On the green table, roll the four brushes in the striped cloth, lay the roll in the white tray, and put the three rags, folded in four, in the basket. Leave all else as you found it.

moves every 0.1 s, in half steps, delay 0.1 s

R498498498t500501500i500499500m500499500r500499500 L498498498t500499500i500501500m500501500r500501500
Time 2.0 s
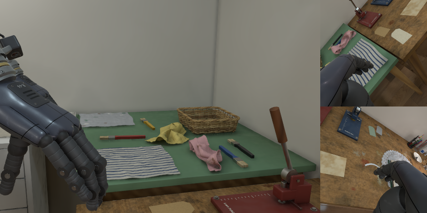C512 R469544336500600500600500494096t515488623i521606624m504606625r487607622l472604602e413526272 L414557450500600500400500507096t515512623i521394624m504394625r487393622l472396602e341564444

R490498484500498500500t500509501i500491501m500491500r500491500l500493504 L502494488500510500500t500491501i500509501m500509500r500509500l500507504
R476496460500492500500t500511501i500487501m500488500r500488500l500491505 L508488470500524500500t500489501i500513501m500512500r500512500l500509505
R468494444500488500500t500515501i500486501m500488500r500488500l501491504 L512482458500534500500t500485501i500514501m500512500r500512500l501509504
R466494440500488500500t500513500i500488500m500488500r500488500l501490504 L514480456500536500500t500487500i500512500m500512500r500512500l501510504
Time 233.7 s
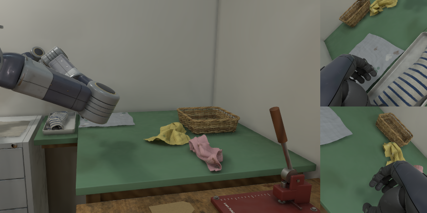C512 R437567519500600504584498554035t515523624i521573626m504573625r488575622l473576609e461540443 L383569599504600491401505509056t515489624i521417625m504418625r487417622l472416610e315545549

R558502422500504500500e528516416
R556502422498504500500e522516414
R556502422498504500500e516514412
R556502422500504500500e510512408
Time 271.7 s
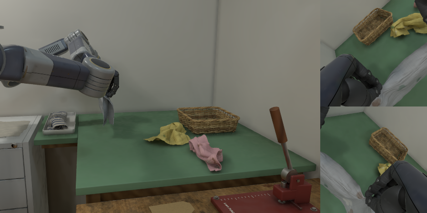C512 R449550545500600508587496548000t516538623i521547625m504543624r488547622l472549610e455524458 L435549586505600493400504491000t515456623i522451625m506452626r488453622l472452610e345534558

L498492496
hold
hold
hold
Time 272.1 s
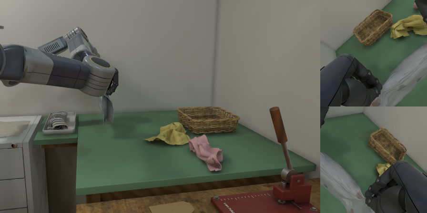C512 R448549544500600508587496548000t516538623i521547625m504543624r488547622l472549610e455524458 L435549586505600493400504491000t515456623i522451625m506452626r488453622l472452610e345533558

hold
hold
hold
hold
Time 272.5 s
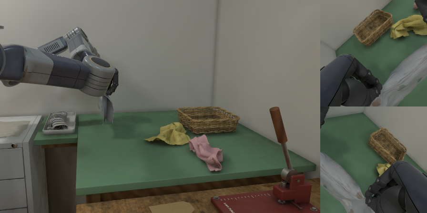C512 R448549544500600508587496548000t516538623i521547625m504543624r488547622l472549610e455524458 L435549586505600493400504491000t515456623i522451625m506452626r488453622l472452610e345533558

hold
hold
hold
hold
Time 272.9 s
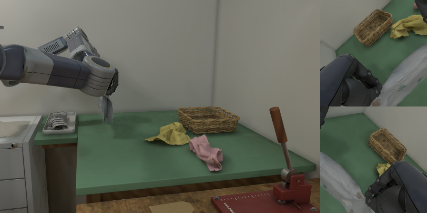C512 R448549544500600508587496548000t516538623i521547625m504543624r488547622l472549610e455524458 L435549586505600493400504491000t515456623i522451625m506452626r488453622l472452610e345533558

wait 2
B501500498
B503500489
B505499476
B508498463
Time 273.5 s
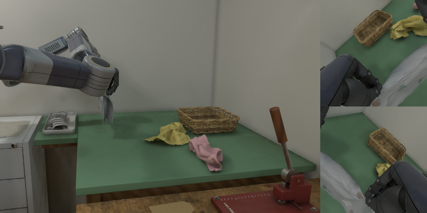C512 R450549543500600508588496547000t516538623i521547625m504543624r488547622l472549610e456524457 L437549585505600493400504493000t515456623i522451625m506452626r488453622l472452610e347533559

B511497452
B514497442
B515497434
B516496429
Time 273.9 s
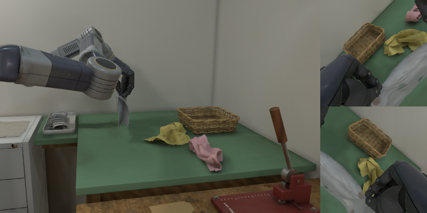C512 R469549531501600508594496534000t516538623i522547625m504543624r488547622l472549610e462524445 L462549574504600492400504507000t515456623i522451625m506452626r488453622l472452610e369533560

B517496426
B517496426
B517496427
B516496431
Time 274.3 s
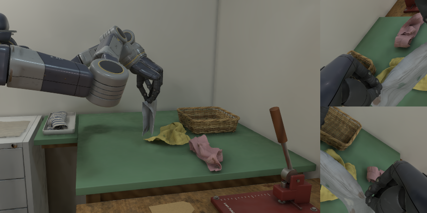C512 R497549503503600507599496510000t515538623i522547625m504543624r488547622l472549610e470524419 L501549547501600492405504531000t515456622i522451625m506453625r488453622l472452610e412533555

B514496438
L496496498 B512497447
B510498458
B507499469
